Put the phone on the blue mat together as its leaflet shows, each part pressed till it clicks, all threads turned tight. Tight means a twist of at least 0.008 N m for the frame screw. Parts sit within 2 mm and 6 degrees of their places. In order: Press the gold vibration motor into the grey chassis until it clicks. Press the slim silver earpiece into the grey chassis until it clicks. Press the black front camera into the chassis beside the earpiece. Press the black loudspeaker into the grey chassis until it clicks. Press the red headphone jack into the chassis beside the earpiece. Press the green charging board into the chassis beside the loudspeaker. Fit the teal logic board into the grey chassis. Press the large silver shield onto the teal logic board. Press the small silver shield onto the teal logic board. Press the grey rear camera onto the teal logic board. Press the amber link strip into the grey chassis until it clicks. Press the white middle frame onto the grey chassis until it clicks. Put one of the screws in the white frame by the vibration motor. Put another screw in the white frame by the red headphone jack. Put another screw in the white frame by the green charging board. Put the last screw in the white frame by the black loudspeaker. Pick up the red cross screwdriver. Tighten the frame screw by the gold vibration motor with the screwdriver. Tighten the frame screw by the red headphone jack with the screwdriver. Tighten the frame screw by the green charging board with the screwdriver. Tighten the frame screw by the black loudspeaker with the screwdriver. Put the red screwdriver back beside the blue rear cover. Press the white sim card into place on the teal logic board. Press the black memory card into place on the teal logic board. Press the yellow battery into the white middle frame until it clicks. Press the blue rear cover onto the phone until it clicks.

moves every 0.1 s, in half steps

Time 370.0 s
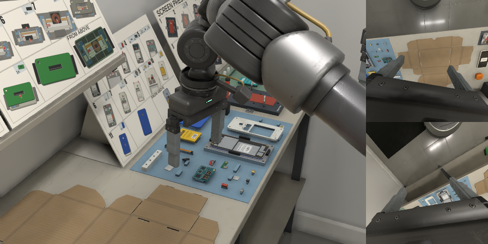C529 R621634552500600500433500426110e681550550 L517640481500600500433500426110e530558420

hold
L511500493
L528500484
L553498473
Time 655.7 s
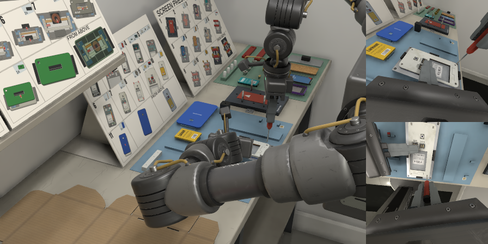C529 R569678585500600500507500600014e594581633 L547695584521542588597500477000e502655468

R500514500498494499500
R499516502
R499510502500498500500
hold
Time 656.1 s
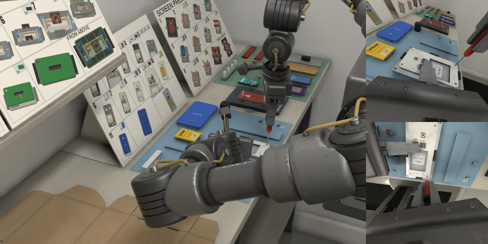C529 R569680585500600500504500600014e593583633 L547695584521542588597500477000e502655468

R500504500
R499502502
hold
hold
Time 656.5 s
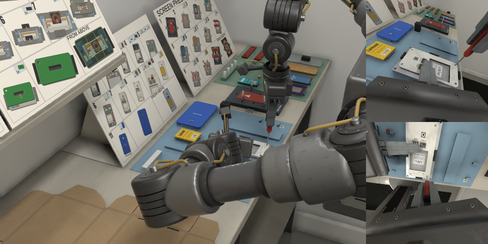C529 R569680585500600500504500600014e593583634 L547695584521542588597500477000e502655468

hold
hold
R498502499
R500502500
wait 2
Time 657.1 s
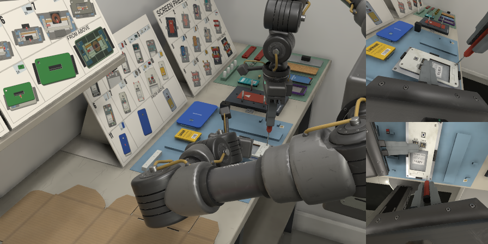C529 R569680585500600500504500600014e593583633 L547695584521542588597500477000e502655468

R500502503500500500500
hold
R499504502500508500500
R499504502500544500500e495494493
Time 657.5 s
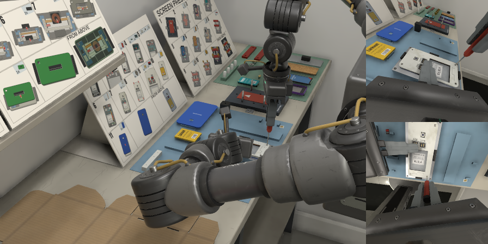C529 R570680585500600500506500600014e593583634 L547695584521542588597500477000e502655468

R497504500500586500500
R497504500500608500500
R497504500500614500500e495496496
R499506502500614500500
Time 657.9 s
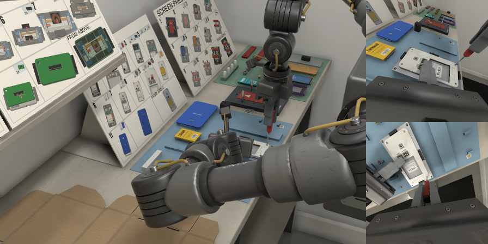C529 R570680585500600500567500574014e593582633 L547695584521542588597500477000e502655468

R499506502500610500500
R499504502500588500500e498496499
R499504502500564500500
R499506502500552500500
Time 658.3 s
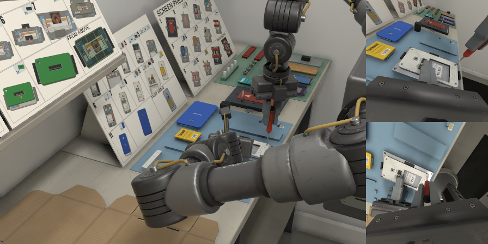C529 R569680585500600500598500519014e592581632 L547695584521542588597500477000e502655468

R499506502500546500500
R499506502500530500500
hold
hold
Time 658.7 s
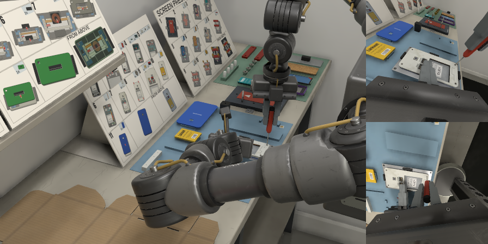C529 R570680585500600501600500497014e592581632 L547695584521542588597500477000e502655468

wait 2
R499502502
R499500502
R499498502
R499494502500492500500
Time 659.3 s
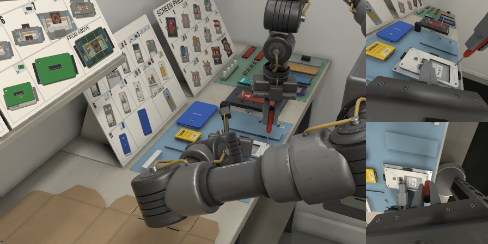C529 R569680585500600500600500498014e592581632 L547695584521542588597500477000e502655468

R499494502500456500500e504492501
R499494502500416500500
R500496500500394500500
R499496502500392500500e505500504
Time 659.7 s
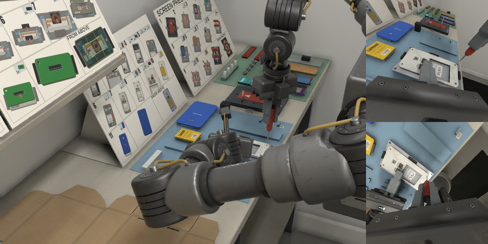C529 R570679585500600500584500554014e593580632 L547695584521542588597500477000e502655468

R499496502500392500500
R498496499500392500500
R500496500500390500500e503500503
R500498503500398500500
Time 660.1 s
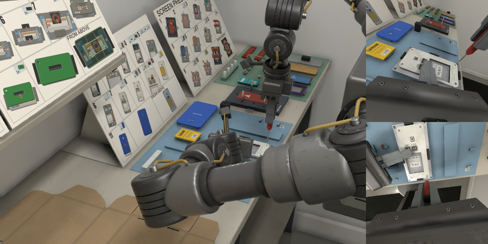C529 R569678585500600500523500597014e594580633 L547695584521542588597500477000e502655468

R499496502498434499500
R500498500498474499500
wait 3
R499500502
R499500502500498500500
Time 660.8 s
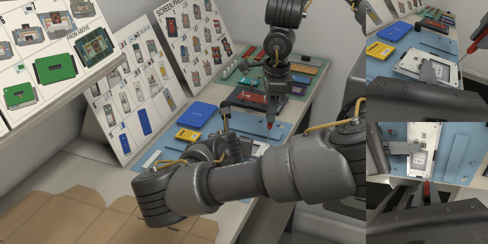C529 R570678585500600500503500600014e594581633 L547695584521542588597500477000e502655468

hold
R500502500500488500500
R500504500500472500500
R499508502500470500500
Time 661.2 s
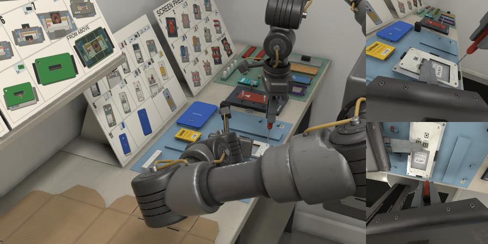C529 R570678585500600500493500600014e594581633 L547695584521542588597500477000e502655468

R499512502
R499512502
R499508502
R500506500
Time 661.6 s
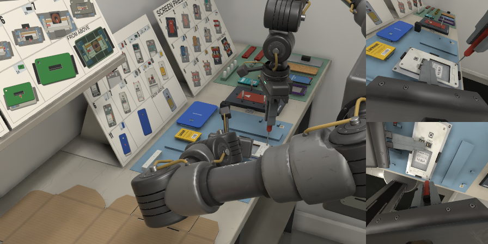C529 R569680585500600500486500599014e593583634 L547695584521542588597500477000e502655468

R500504500
hold
R497502500
R498502499
